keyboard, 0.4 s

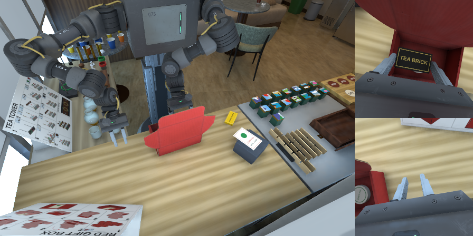R -246 666 455, 17 88 -43, -93 0 -37, 32. L 31 675 590, 18 88 -44, -93 0 -37, 90. Base. Camera 787, 0 74 67, 100 -1 0

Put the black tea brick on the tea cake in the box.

L> a22 f62 s9 k1 l1 x5
